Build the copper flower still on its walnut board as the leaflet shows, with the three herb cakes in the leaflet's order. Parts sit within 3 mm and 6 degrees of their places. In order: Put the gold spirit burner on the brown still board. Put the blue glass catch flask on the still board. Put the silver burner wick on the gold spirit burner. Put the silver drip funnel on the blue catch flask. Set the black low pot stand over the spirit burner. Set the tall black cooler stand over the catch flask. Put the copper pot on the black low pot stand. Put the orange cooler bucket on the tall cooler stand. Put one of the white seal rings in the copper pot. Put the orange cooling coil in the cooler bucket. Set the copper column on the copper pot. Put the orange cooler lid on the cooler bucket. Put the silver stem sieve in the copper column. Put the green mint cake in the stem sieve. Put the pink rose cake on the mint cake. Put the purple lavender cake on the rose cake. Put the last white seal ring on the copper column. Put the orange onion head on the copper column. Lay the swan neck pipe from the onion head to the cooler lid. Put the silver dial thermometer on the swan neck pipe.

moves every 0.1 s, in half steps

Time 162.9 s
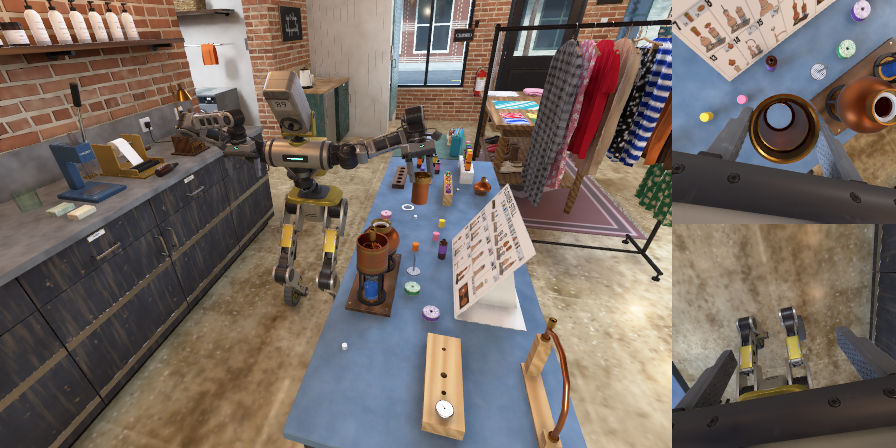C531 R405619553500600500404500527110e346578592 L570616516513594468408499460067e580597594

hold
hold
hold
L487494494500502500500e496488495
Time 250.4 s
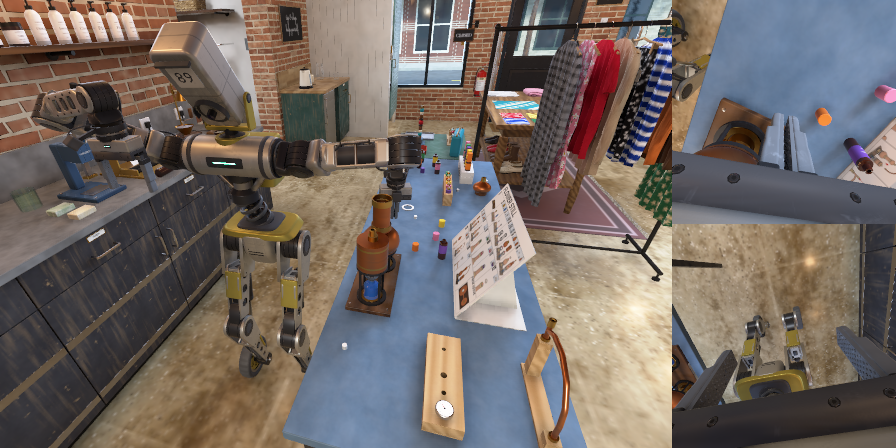C531 R367580441500600500404500527110e308539480 L548656517500600500600500496004e539569453

L510556518500506500500
L507544514500504500500
L505534510500504500500
L504518505
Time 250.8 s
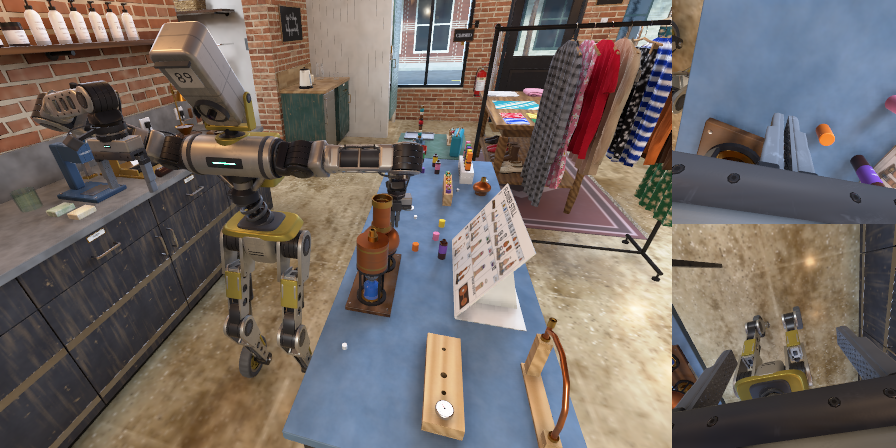C531 R367580441500600500404500527110e308539480 L549666521500600500600500492004e542575459

hold
L500500500501500498500
hold
hold
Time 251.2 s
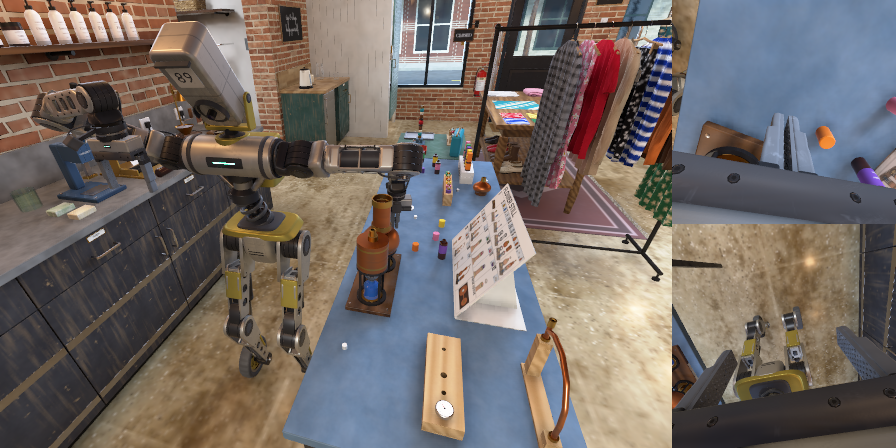C531 R367580441500600500404500527110e308539480 L550667521500600500600500491004e542576459

B499500500
B494500499
B485500497
B475500496
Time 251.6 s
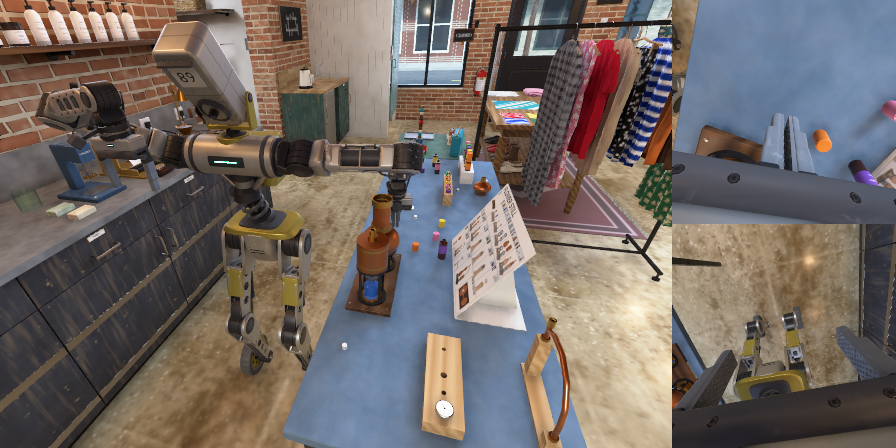C531 R368580445500600500404500527110e309539484 L551667524500600501600500491004e542576461

B465500494
B456500492
B449501491
B443501490
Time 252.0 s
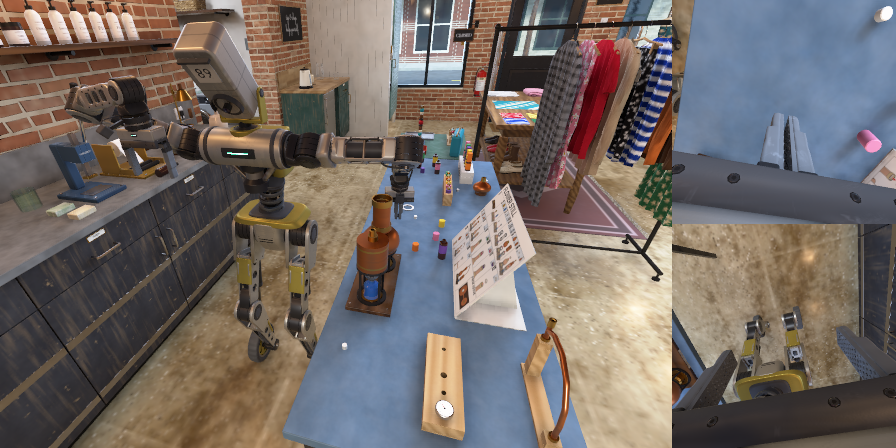C531 R372580466500600500405500530110e314539504 L557667540500600500599500488004e547576476

B438501489
B435500488
B435500488
B435501488
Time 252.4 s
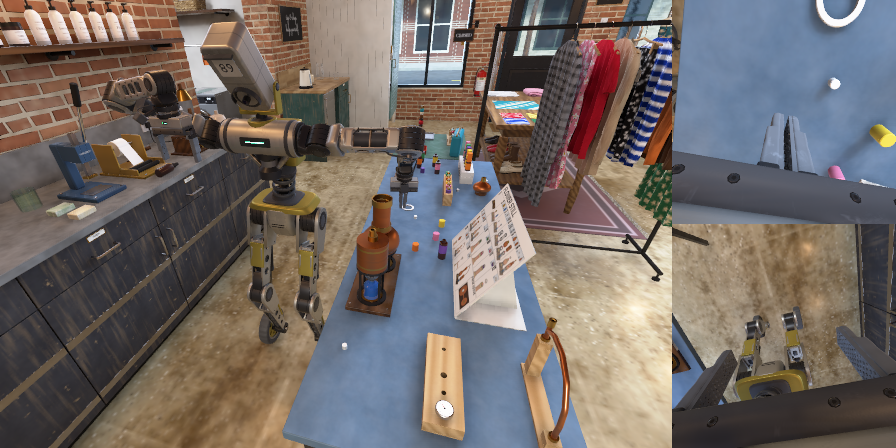C531 R378580496500600500406500533110e322539535 L566667563500600500599500485004e553576499

B437501489
B441501490
B446500491
B453500491
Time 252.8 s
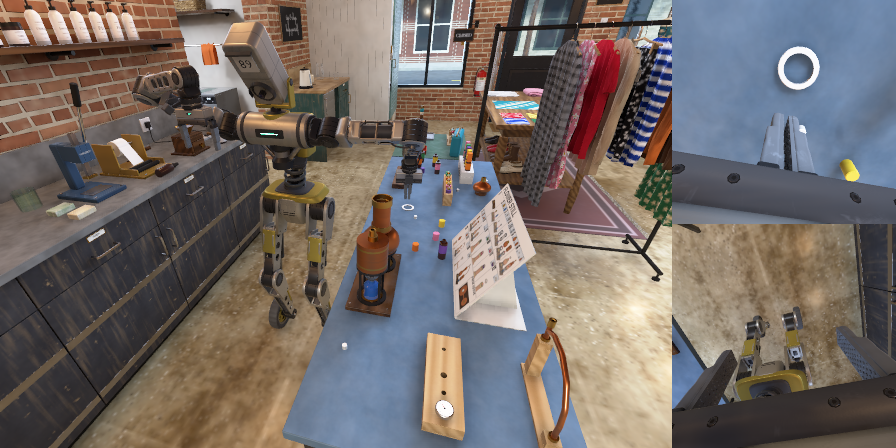C531 R386580522500600500407500536110e330539564 L575667583500600500598500482004e561576520

B461500493
B470501495
B479500496
B490500498
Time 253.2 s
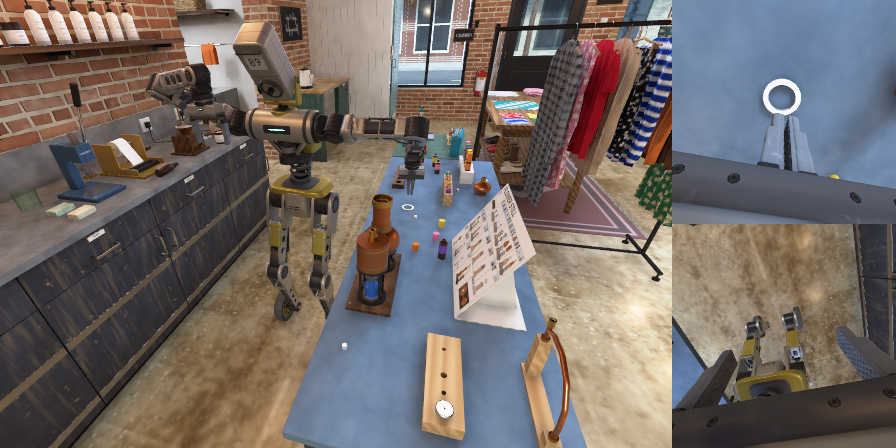C531 R389580534500600500407500538110e335539579 L580667593500600500598500480004e565576531

hold
hold
hold
hold
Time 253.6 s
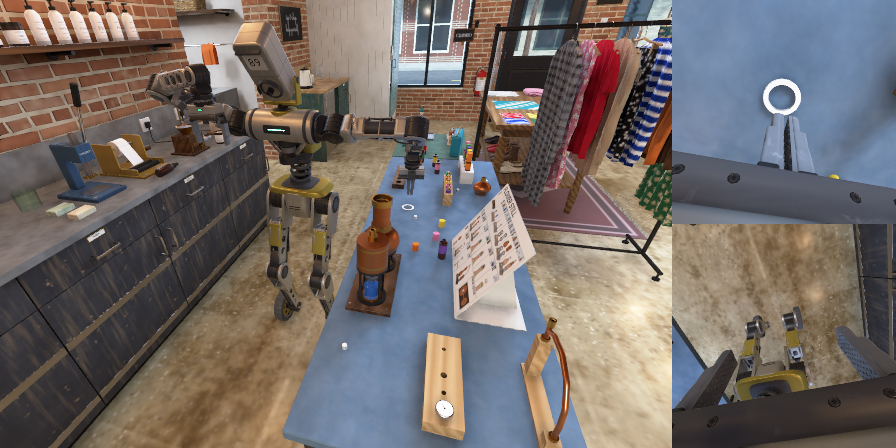C531 R389580533500600500407500538110e335539579 L580667592500600500598500480004e565576532

hold
hold
L500502500
L500510500
L497520501
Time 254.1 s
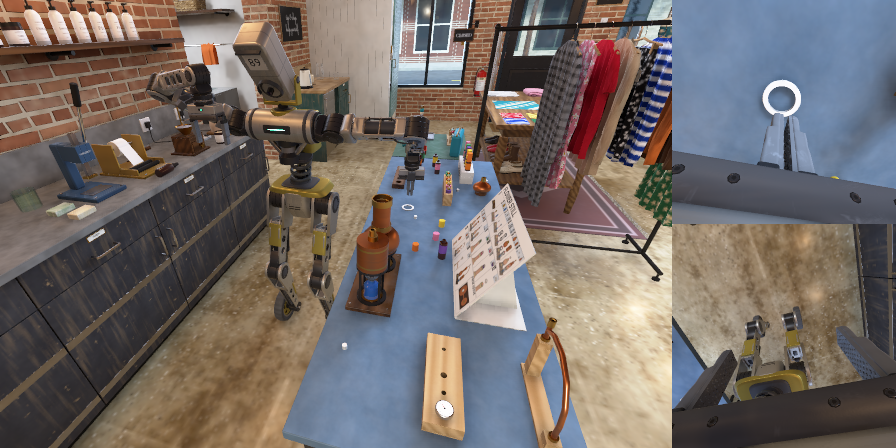C531 R389580533500600500407500537110e335539579 L580669592500600500598500480004e565576532

L497530501
L499540502
L497548501
L497552501
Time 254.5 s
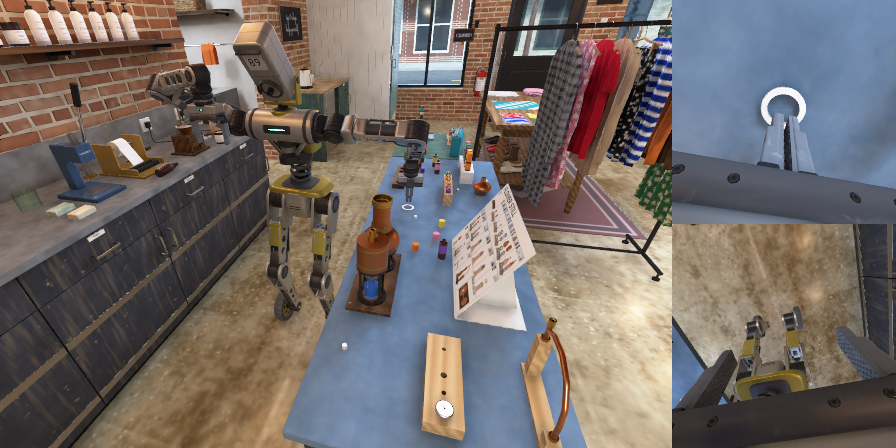C531 R389580533500600500407500537110e335539580 L579678593500600500598500480004e566580535

L499546502
L500536500
L500526500
L500516500
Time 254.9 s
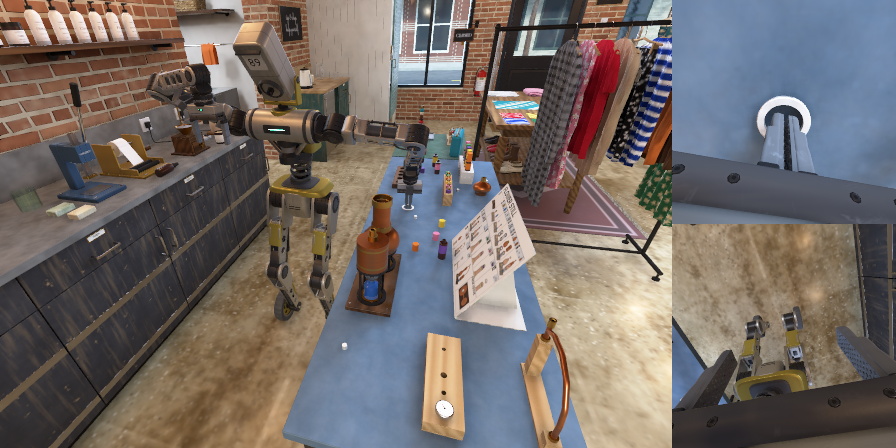C531 R389580533500600500407500537110e335539580 L579685593500600500598500480004e567584538

L500506500
L500502500500500500516
hold
hold
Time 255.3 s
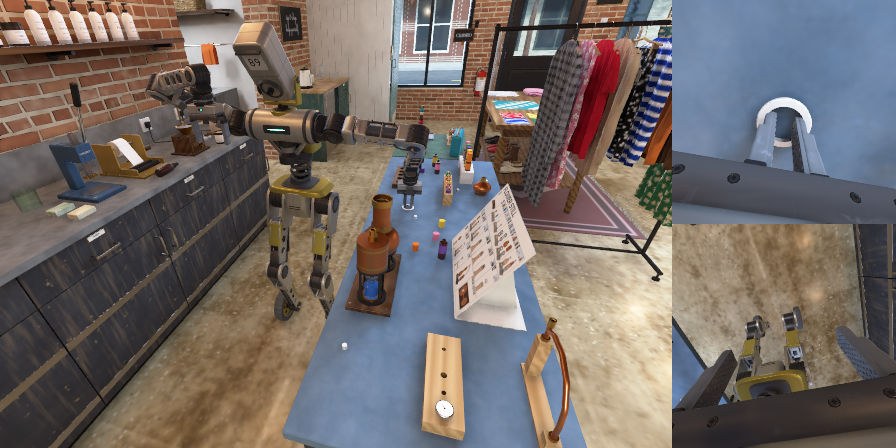C531 R389580533500600500407500537110e335539580 L579686593500600500598500480018e567585538

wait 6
L499500497
hold
L500500500
hold
L500498500
L500486500
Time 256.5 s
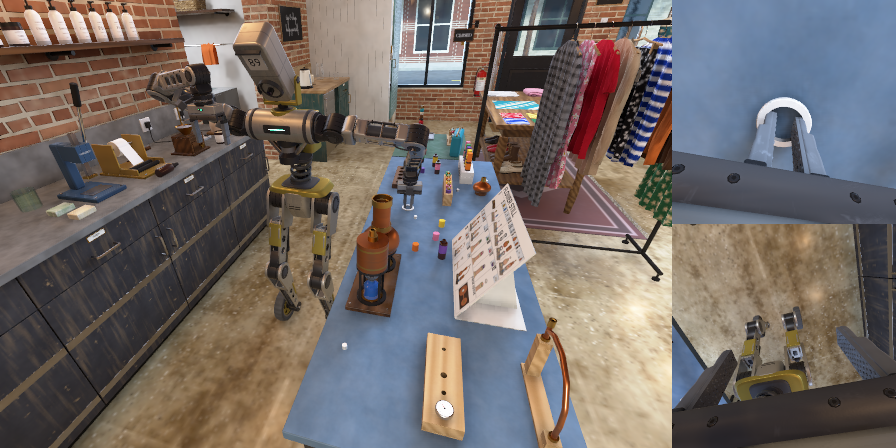C531 R389580533500600500407500537110e335539580 L579686593500600500598500480018e567585538

L500470500
L499452494500498500500
L495442482500496500500
L486444455500488500500
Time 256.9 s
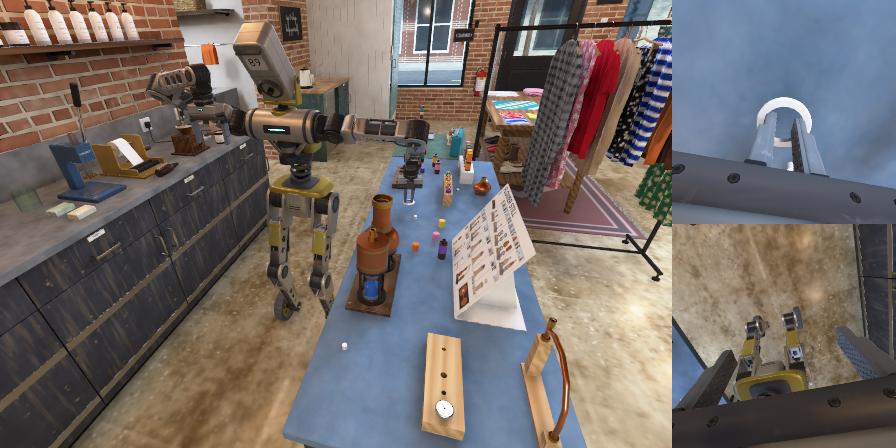C531 R389580533500600500407500537110e335539580 L578676591501600500598500482018e566579534

L476450427499480502500
L472452415499478502500
L473450413500478500500
L472448415500478500500
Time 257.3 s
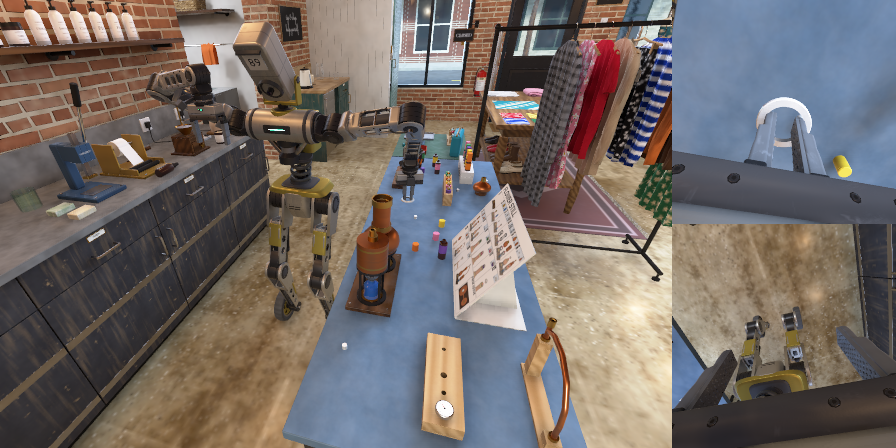C531 R389580533500600500407500537110e335539580 L573665573501600500600499498018e557561522

L471448417499478502500
L469446418501478503500
L469446418502478501500
L469444418500478500500
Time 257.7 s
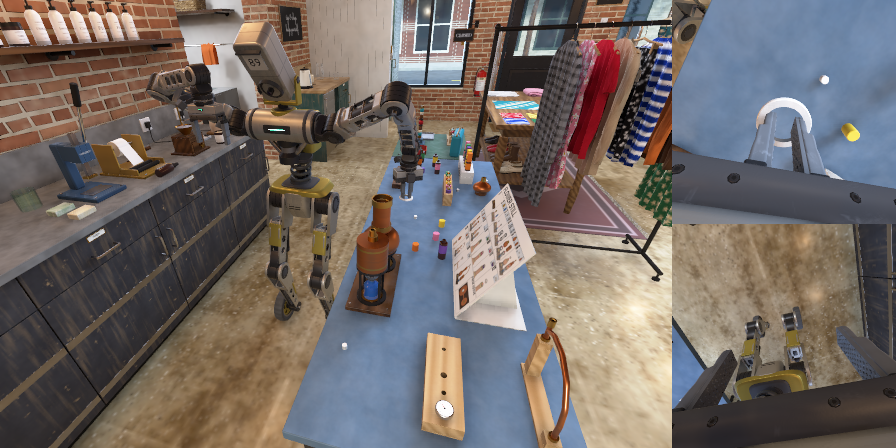C531 R389580533500600500407500537110e335539579 L566653555500600501599500514018e541545512

L469444418499478502500
L470444421499478502500
L470442421499478502500
L468442420500478500500
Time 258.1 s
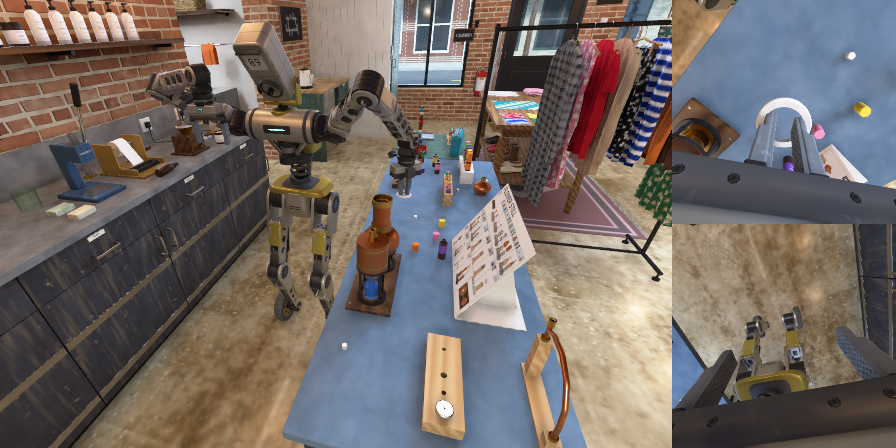C531 R389580533500600500407500537110e335539579 L560640537500600501595500531018e517537504

L468442420500478500500
L467440422497478501500
L469440423497478501500
L469442423499478502500e411502505
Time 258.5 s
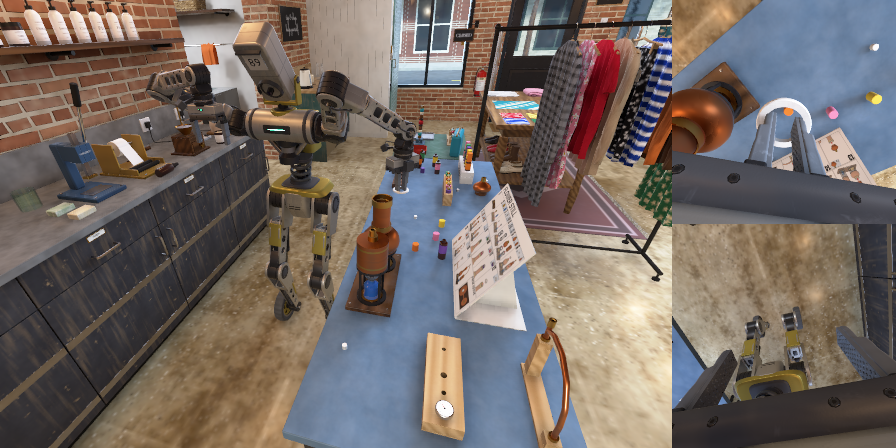C531 R389580533500600500407500537110e335539579 L552627520500600500589500546018e492536501

L468442420499478502500e421504508
L466442421499478502500e430508509
L466444421500478500500e439512510
L466448421500478500500
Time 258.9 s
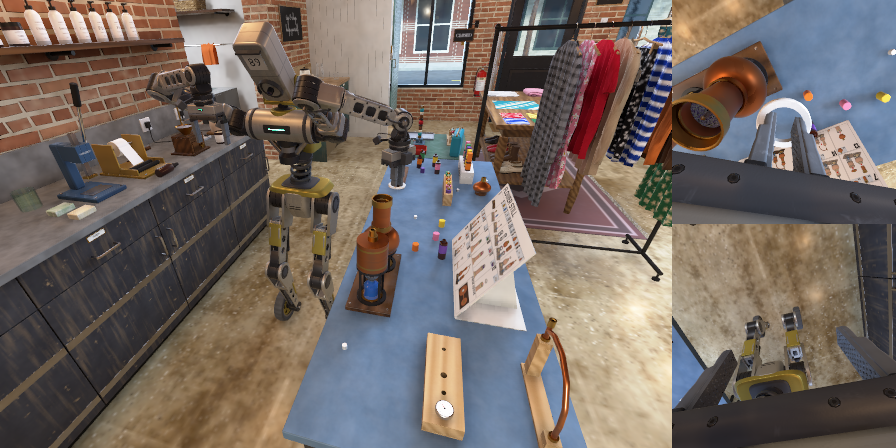C531 R389580533500600500407500537110e335539579 L545614502500600501580499560018e476538503

L466454423499478502500
L468474432499482502500
L474496445500486500500
L486512467500490500500
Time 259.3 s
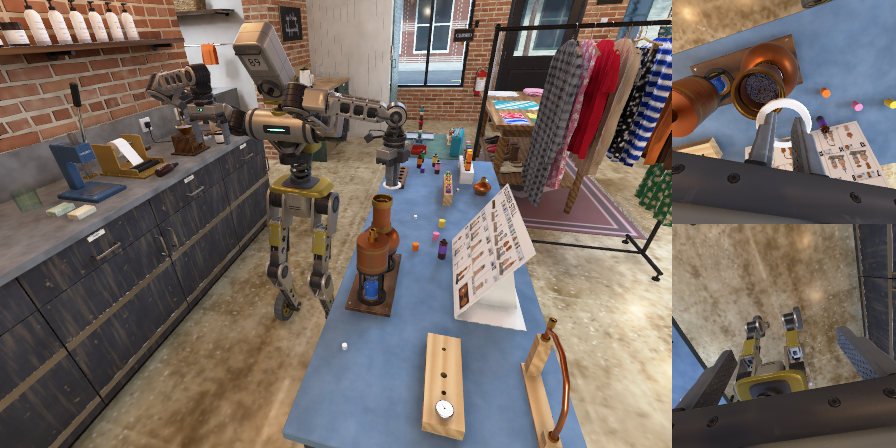C531 R389580533500600500407500537110e335539580 L538608487500600501571499570018e468543503

L494518487497496501500
L499514497
hold
hold
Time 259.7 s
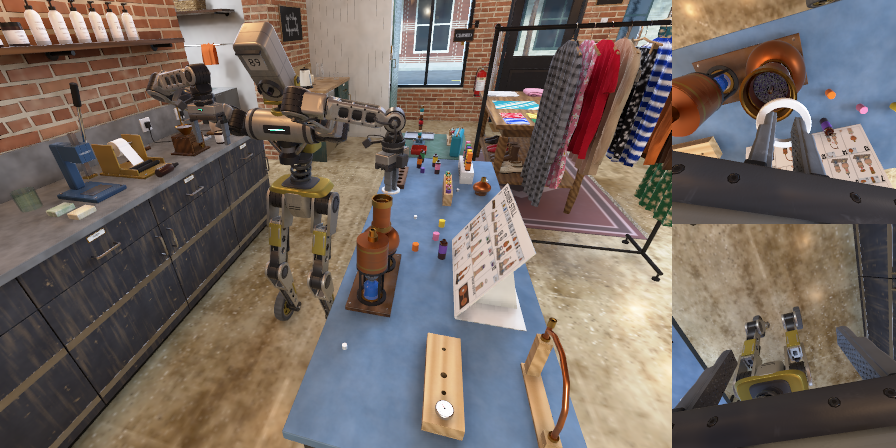C531 R389580533500600500407500537110e335539580 L537610485500600500570500572018e468544502

hold
L488500500e493494507
L476502496
L468508494
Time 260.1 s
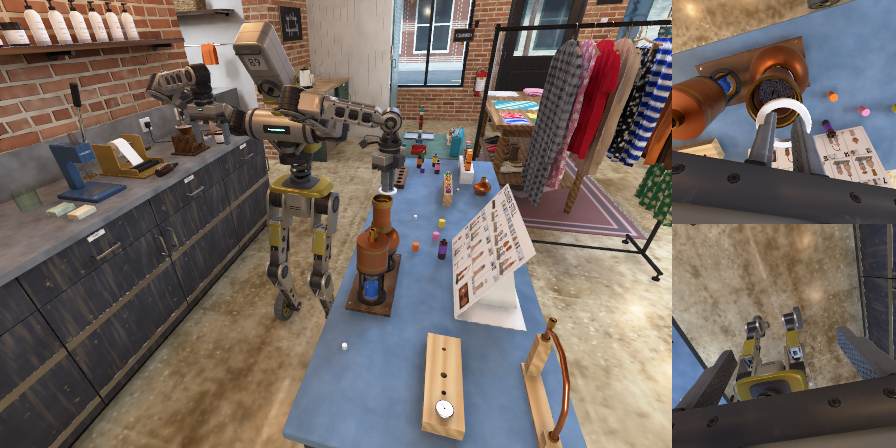C531 R389580533500600500407500538110e335539580 L534611485500600500570500572018e466544503

L470516495
L481520497
L493520500
L499520502
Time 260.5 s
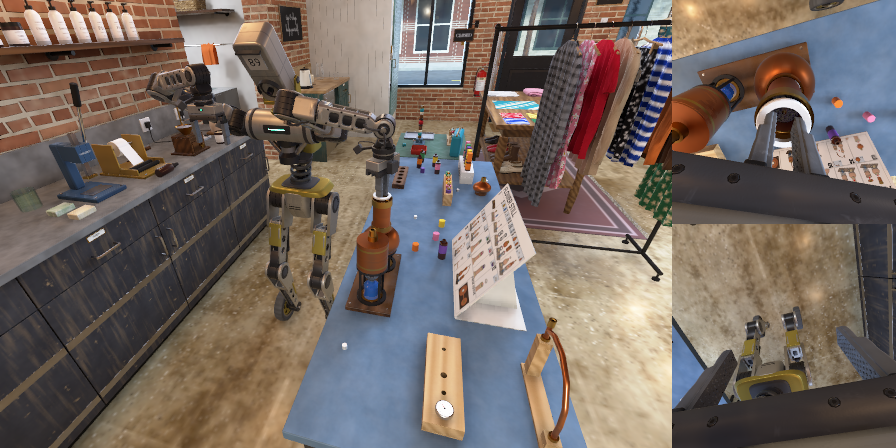C531 R389580533500600500407500537110e335539580 L530615484500600500570500572018e462546504

L502518501
L500516500
L500516500
L500516500
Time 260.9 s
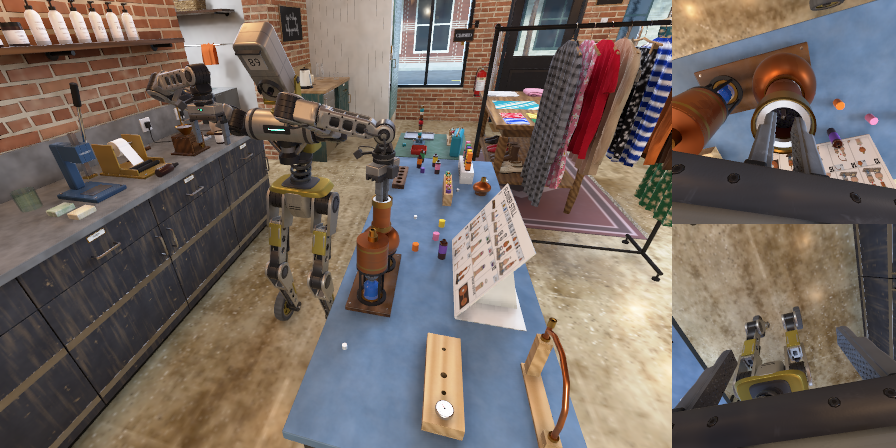C531 R389580533500600500407500537110e335539580 L530619484500600500570500572018e463548503

L500514500
hold
L500502500
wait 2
L501498498500500500491
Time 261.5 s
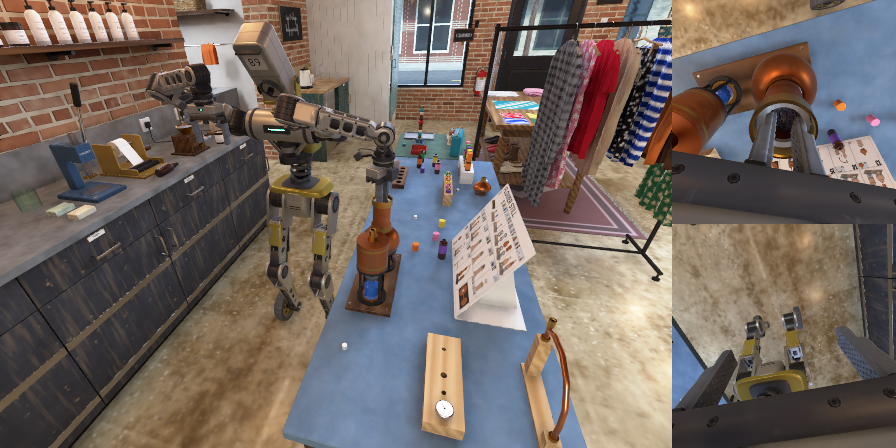C531 R389580533500600500407500537110e335539580 L530620484500600500570500572018e463549502

L501498498500500500491
L500498500500500500495
hold
L500500500500500500505
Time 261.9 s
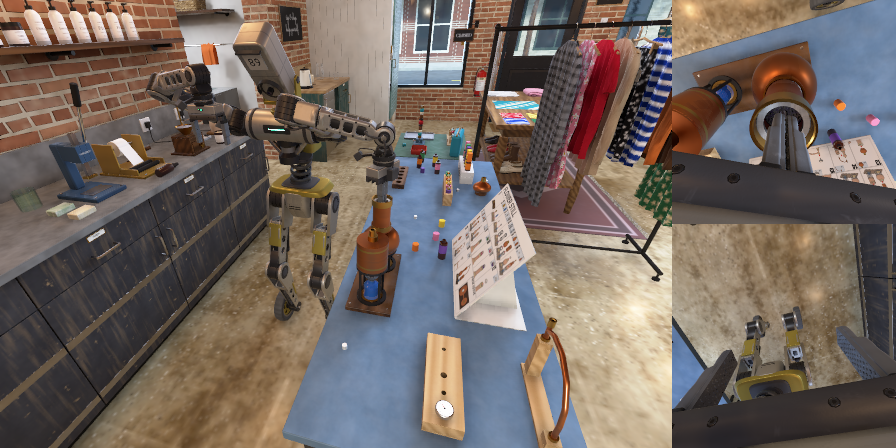C531 R389580533500600500407500537110e335539580 L531620484500600500570500572001e463549502

hold
hold
hold
hold
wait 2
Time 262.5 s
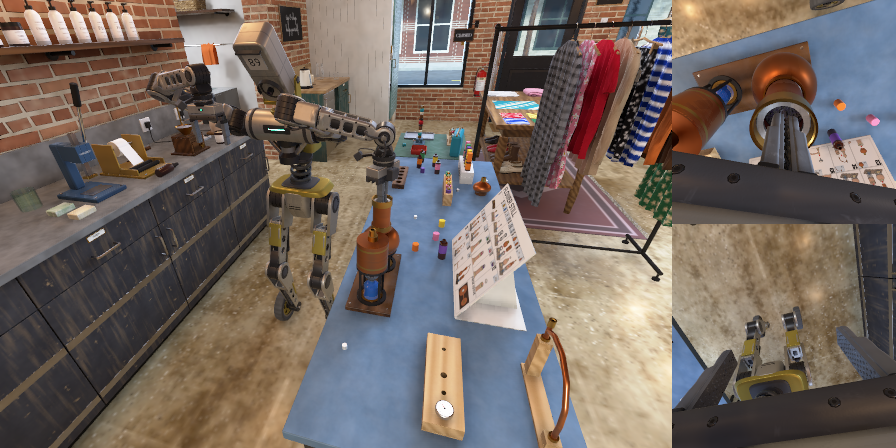C531 R389580533500600500407500537110e335539580 L531620484500600500570500572003e463549502

L500486500
L500468500
L507448504502502501500e506472513
L516438513503508502500e517462514
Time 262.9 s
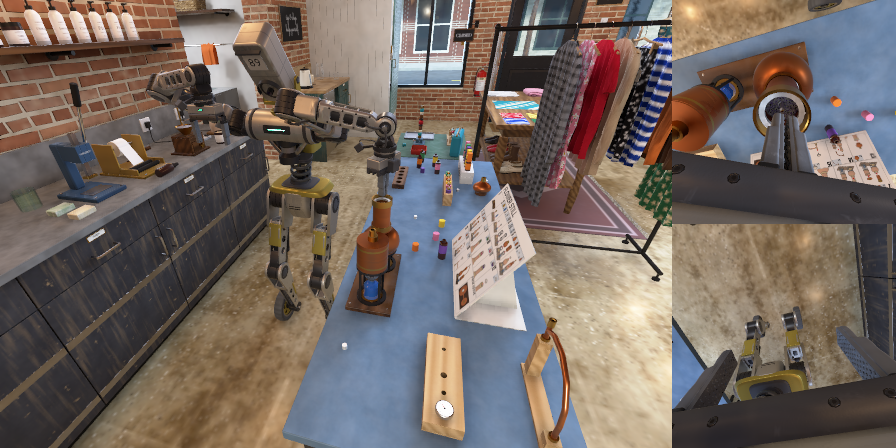C531 R389580533500600500407500538110e335539580 L532611485499600501571500571003e463546504

L539444528504518505500
L561462542506528506540
L573484549508534505540
L574498551508534505532
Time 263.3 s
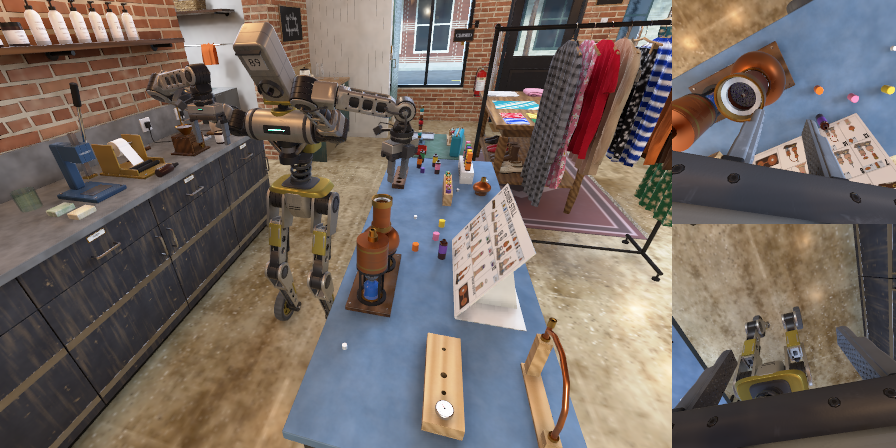C531 R389580533500600500407500537110e335539580 L545605494496600506585500553046e475538503

L574506551509534504500e576478492
L573514552509536504500
L574518551508536503500
L574520551509534501500
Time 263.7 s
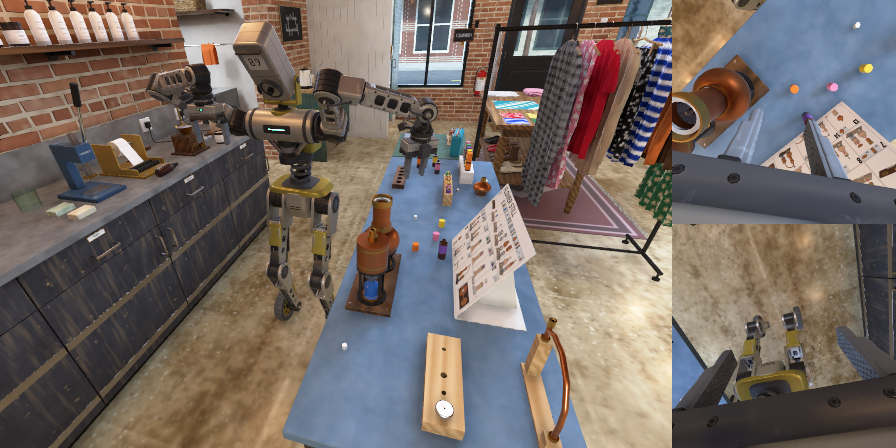C531 R389580533500600500407500537110e335539580 L562608506495599514596501529046e493535502

L574522551512534500500e571502501
L576524552512534500500
L576526552509534501500
L577528550510536499500
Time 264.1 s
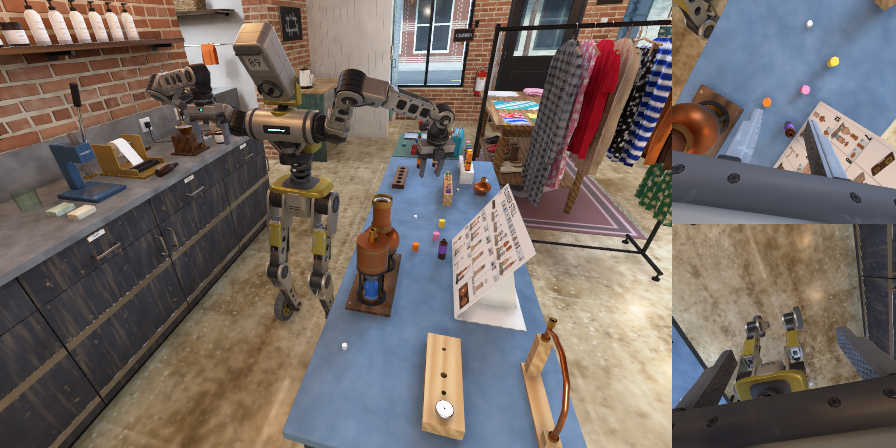C531 R389580533500600500407500537110e335539580 L578613517499597522600501503046e509536502

L576528549510534499500
L571528548508532498500
L561524542507528497500e549508513
L549518531507522497500e537506512
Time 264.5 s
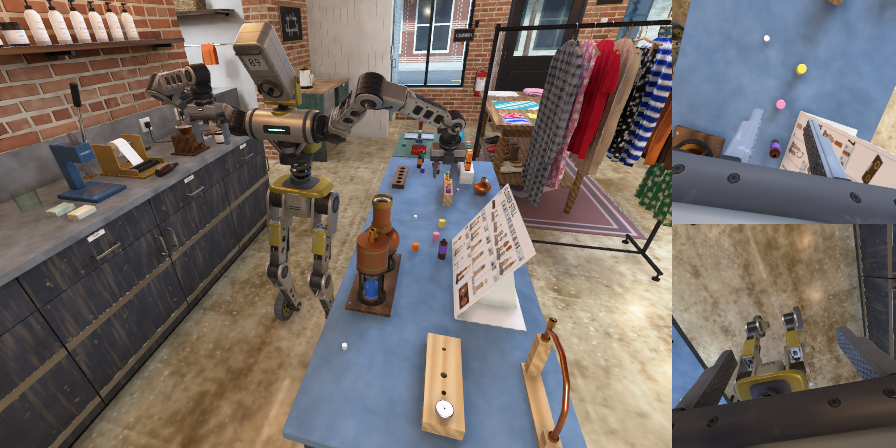C531 R389580533500600500407500537110e335539580 L593619527505596528598501480046e523539505

L536514521505516496500
L525510516504512498500
L513506509
hold
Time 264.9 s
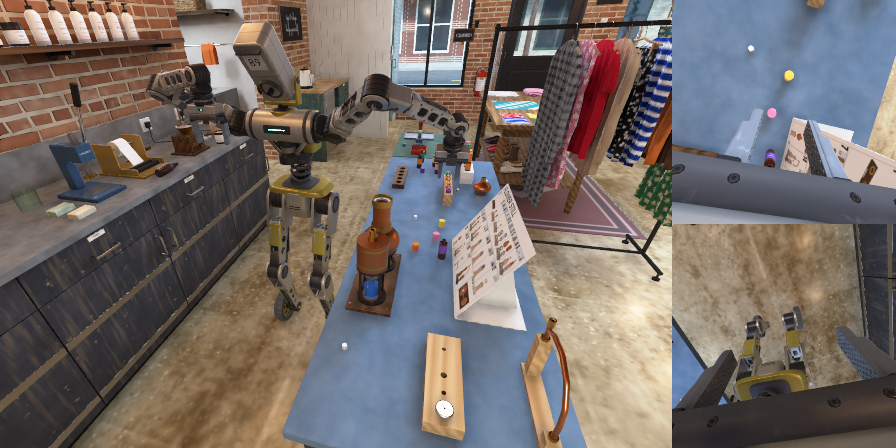C531 R389580533500600500407500538110e335539580 L598621530508595530596500473046e527540506

hold
hold
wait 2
B494500500
B483500501
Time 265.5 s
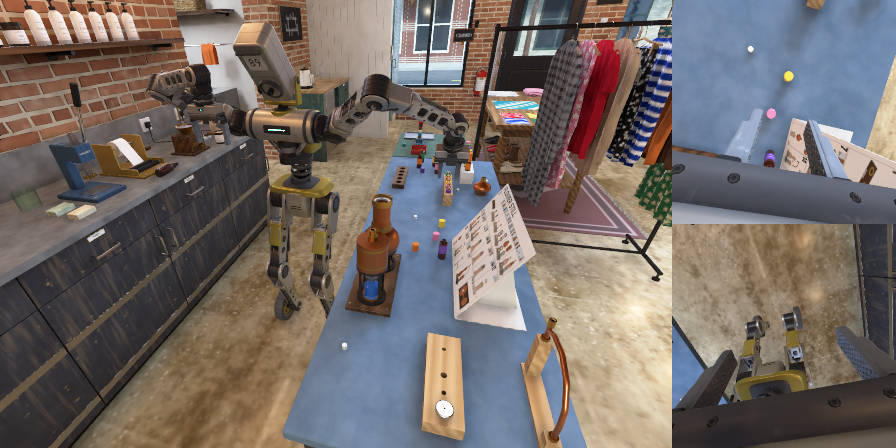C531 R390580534500600500407500537110e336539580 L598621531508595530596500473046e528540507

B471500502
B460500502
B451500503
B444500503
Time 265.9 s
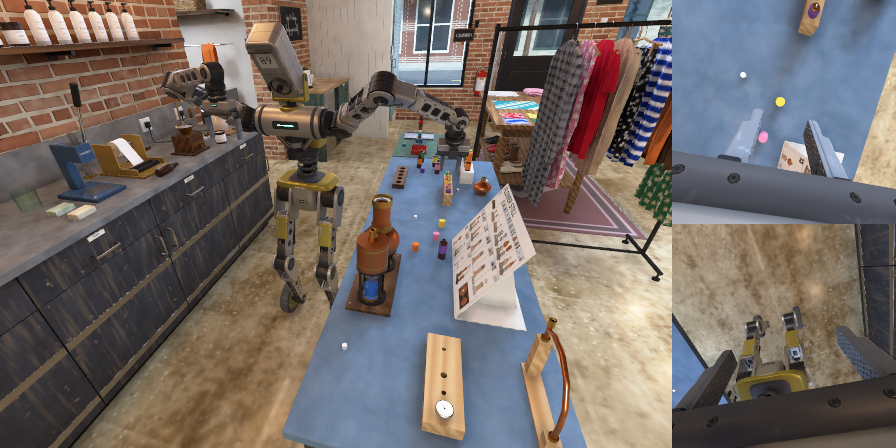C531 R397580552500600500407500537110e342539595 L606621550508595530596500474046e534540522

B439500503
B437500503
B437499504
B440499504
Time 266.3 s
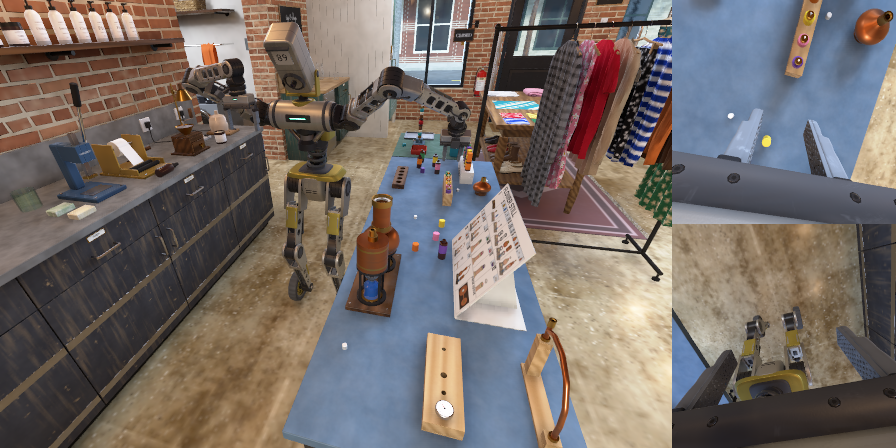C531 R408580578500600500407500536110e352539620 L617621578508595530597500475046e545540549

B444500503
B451500502
B460500502
B470500502
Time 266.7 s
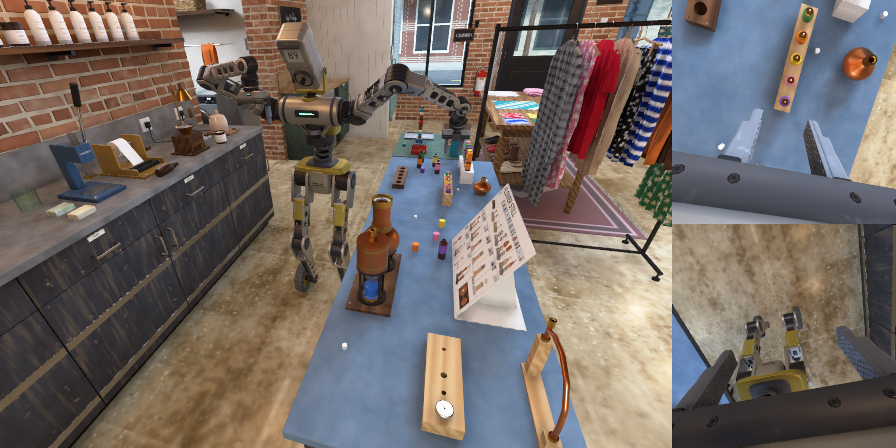C531 R416580597500600500406500535110e360539639 L624621599507595530597500475046e554540571

B481500501
hold
hold
hold
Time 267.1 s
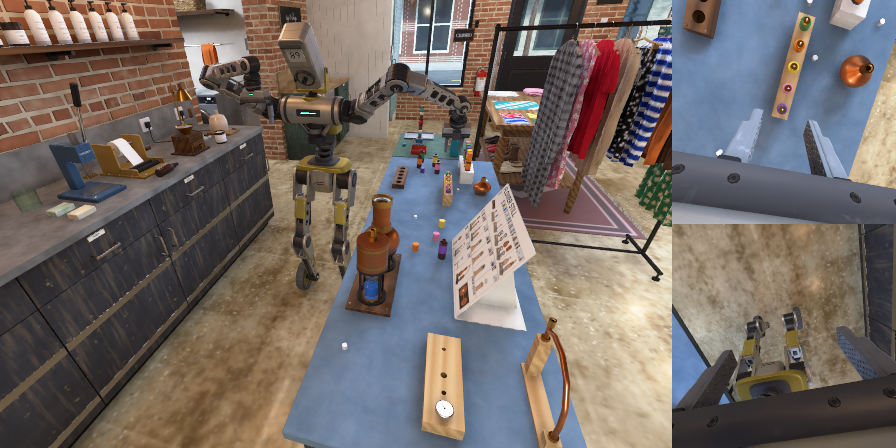C531 R417580599500600500406500535110e362539644 L625621601507595530597500475046e556540575

hold
hold
hold
hold
